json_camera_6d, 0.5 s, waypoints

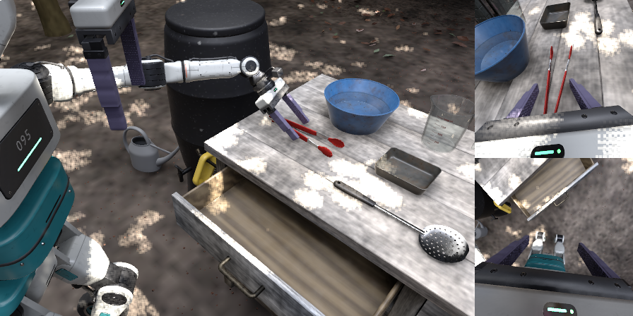R -181 -100 582, 1 76 65, 0 65 -76, 128. L 205 -99 1154, 66 72 23, -48 63 -60, 81. Camera 1552, -1 -76 -65
{"right": {"position": [-0.181, -0.100, 0.582], "rotation": [1.000, -0.009, -0.009, -0.001, 0.649, -0.761], "gripper": 0.128}, "left": {"position": [0.205, -0.099, 1.154], "rotation": [0.579, -0.286, -0.764, -0.484, 0.634, -0.604], "gripper": 0.081}}

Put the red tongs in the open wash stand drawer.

{"right": {"position": [-0.181, -0.100, 0.582], "rotation": [1.000, -0.008, -0.009, -0.001, 0.649, -0.761], "gripper": 0.128}, "left": {"position": [0.205, -0.099, 1.154], "rotation": [0.579, -0.286, -0.763, -0.483, 0.634, -0.604], "gripper": 0.010}}
